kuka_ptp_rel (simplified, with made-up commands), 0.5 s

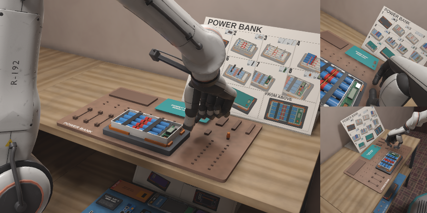R joints 29 5 122 35 31 -59, 567 -169 58, 1 14 -99, 99 -16 -1, 2, tips 25 49 154, 26 84 156, 9 61 105, -14 57 94, -30 55 85. Torso joints 386. Camera -298 -366 527, 86 29 -43, 34 -94 4

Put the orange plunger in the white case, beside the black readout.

PTP_REL {A1 3.11, A2 10.67, A3 -12.32, A4 -6.99, A5 -2.24, A6 0.70}
